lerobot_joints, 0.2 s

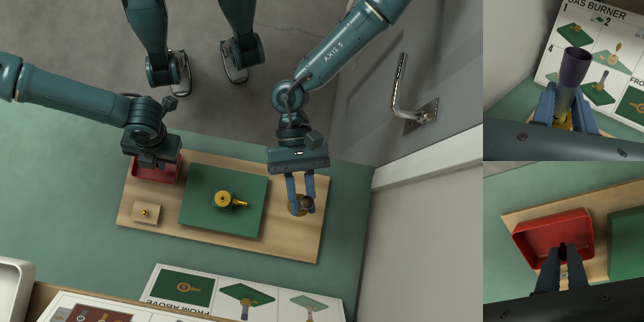R joints 96 30 -119 97 -103 65 -84, 507 -156 59, 22 -11 -97, 42 91 -1, 11. L joints 92 28 -118 91 2 -53 -68, 675 112 182, 96 -9 -27, -10 -100 0, 21. Torso joints 396. Base. Camera 683 -13 1016, -14 4 -99, 23 97 0
{"right_j1.pos": 96.1, "right_j2.pos": 30.1, "right_j3.pos": -118.5, "right_j4.pos": 96.6, "right_j5.pos": -103.3, "right_j6.pos": 65.2, "right_j7.pos": -83.8, "right_grip.pos": 10, "left_j1.pos": 92.5, "left_j2.pos": 27.9, "left_j3.pos": -118.0, "left_j4.pos": 90.9, "left_j5.pos": 1.9, "left_j6.pos": -53.4, "left_j7.pos": -67.6, "left_grip.pos": 19, "t1.pos": 395.7, "forward.pos": 0.0, "left.pos": 0.0, "turn_left.pos": 0.0}

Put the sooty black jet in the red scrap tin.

{"right_j1.pos": 94.7, "right_j2.pos": 29.7, "right_j3.pos": -119.0, "right_j4.pos": 95.9, "right_j5.pos": -104.7, "right_j6.pos": 64.1, "right_j7.pos": -83.2, "right_grip.pos": 0, "left_j1.pos": 92.5, "left_j2.pos": 28.0, "left_j3.pos": -118.0, "left_j4.pos": 91.0, "left_j5.pos": 1.8, "left_j6.pos": -53.4, "left_j7.pos": -67.6, "left_grip.pos": 9, "t1.pos": 395.9, "forward.pos": 0.0, "left.pos": 0.0, "turn_left.pos": 0.0}
